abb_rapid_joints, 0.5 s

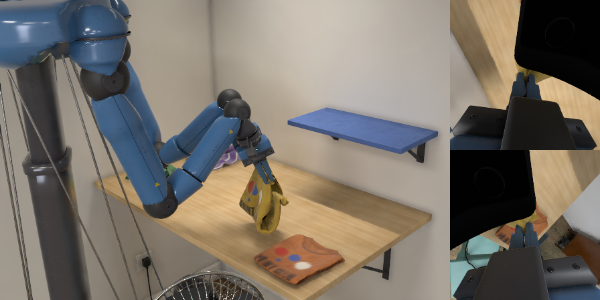R joints -23 12 123 -9 -114 -72, 499 -76 216, 38 0 -93, 93 0 38, 7. L joints -27 14 120 -11 -114 -69, 499 47 217, 38 0 -93, -93 0 -38, 7. Torso joints 670. Base. Camera 168 -1427 815, 14 93 -34, 99 -17 -4
T_ROB_R: MoveAbsJ [-22.5,11.9,122.8,-9.0,-113.7,-72.4], vmax, fine, tool0;
T_ROB_R: g_MoveTo 6.9;
T_ROB_L: MoveAbsJ [-26.8,13.6,120.4,-10.7,-113.7,-69.1], vmax, fine, tool0;
T_ROB_L: g_MoveTo 7.2;
Set_torso [669.6];
Set_base [0.0,0.0,0.0];

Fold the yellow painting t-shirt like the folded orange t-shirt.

T_ROB_R: MoveAbsJ [-22.6,11.9,122.8,-9.0,-113.7,-72.4], vmax, fine, tool0;
T_ROB_R: g_MoveTo 6.0;
T_ROB_L: MoveAbsJ [-26.8,13.6,120.4,-10.7,-113.7,-69.2], vmax, fine, tool0;
T_ROB_L: g_MoveTo 5.3;
Set_base [0.0,-0.1,0.0];
